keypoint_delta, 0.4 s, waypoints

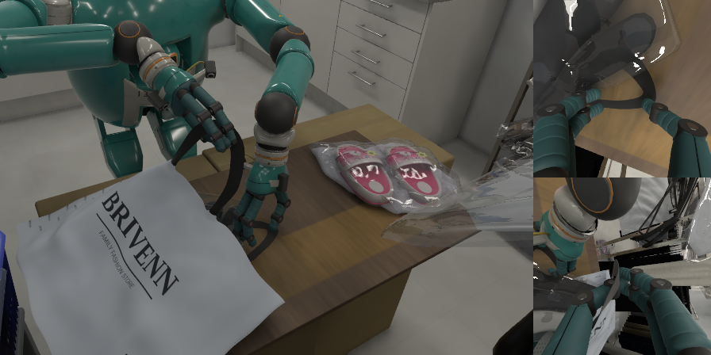R -48 378 590, 70 42 -58, 15 -88 -46, 0, tips 0 0 144, 12 1 145, -12 -1 146. L 23 595 613, -6 97 -22, 70 20 69, 54, tips 0 35 144, 12 -36 146, -12 -34 147. Camera 618, 3 60 80, 100 -6 0

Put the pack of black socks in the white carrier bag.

R500500499501501501501501501t500523484i500481489m500480488 L504505499571506551441499480t500564485i500435484m500460499
